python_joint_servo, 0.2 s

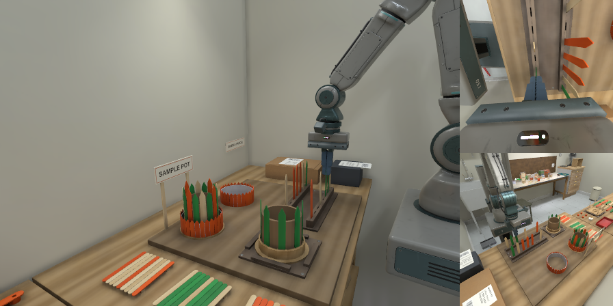R joints 7 5 7 139 -1 36 -96, 370 0 125, 1 0 -100, 99 12 1, 1. Torso joints 480. Camera 110 801 363, 61 -76 -21, -78 -62 -4
arm.servo_j([0.125, 0.084, 0.129, 2.417, -0.012, 0.634, -1.683])
arm.gripper.move(0.001)
torso.move(0.480)

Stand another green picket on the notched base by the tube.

arm.servo_j([0.128, 0.035, 0.130, 2.389, -0.001, 0.709, -1.693])
arm.gripper.move(0.000)
